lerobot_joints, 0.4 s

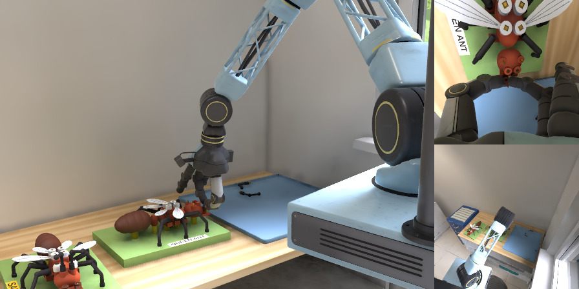R joints 36 45 37 117 -64 27 67, 681 -70 858, 19 -2 -98, 93 -32 18, 6, tips 0 -17 158, 30 105 172, 0 13 160, -30 104 173. Torso joints 524. Camera -353 921 1361, 69 -69 -23, -71 -70 -2
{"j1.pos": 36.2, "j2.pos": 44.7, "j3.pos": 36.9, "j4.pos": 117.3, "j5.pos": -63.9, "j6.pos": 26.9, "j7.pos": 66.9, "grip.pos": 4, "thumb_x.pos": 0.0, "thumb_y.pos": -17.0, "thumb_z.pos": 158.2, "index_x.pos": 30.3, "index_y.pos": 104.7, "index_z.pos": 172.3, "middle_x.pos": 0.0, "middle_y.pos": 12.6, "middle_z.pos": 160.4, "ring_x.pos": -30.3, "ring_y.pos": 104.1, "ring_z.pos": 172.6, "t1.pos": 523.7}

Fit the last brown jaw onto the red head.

{"j1.pos": 36.1, "j2.pos": 45.0, "j3.pos": 36.0, "j4.pos": 117.9, "j5.pos": -66.3, "j6.pos": 25.2, "j7.pos": 65.1, "grip.pos": 0, "thumb_x.pos": 0.0, "thumb_y.pos": -9.7, "thumb_z.pos": 153.8, "index_x.pos": 30.3, "index_y.pos": 104.6, "index_z.pos": 172.4, "middle_x.pos": 0.0, "middle_y.pos": 1.2, "middle_z.pos": 154.0, "ring_x.pos": -30.3, "ring_y.pos": 104.0, "ring_z.pos": 172.7, "t1.pos": 523.7}
